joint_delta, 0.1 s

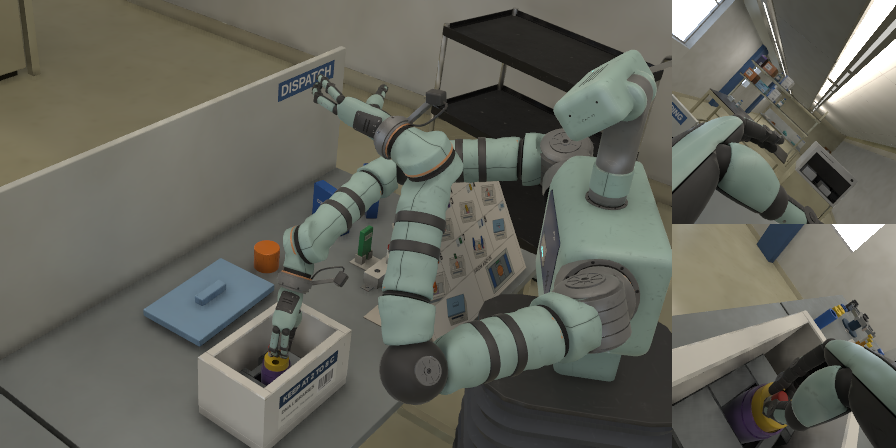R joints 82 22 -85 65 115 -45 -15, 521 78 970, 1 1 -100, 24 97 2, 6, tips 13 30 104, 18 48 106, 3 48 105. L joints 72 51 -14 123 68 -70 149, 443 64 1507, 23 -97 8, -97 -24 -9, 81, tips 13 10 103, 18 -89 104, 3 -89 105. Torso joints 343. Base. Camera 335 1277 2036, 8 -84 -54, -99 -14 7

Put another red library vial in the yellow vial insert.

R500502500502500499500494t500508498i499495498m500497499 B500500500
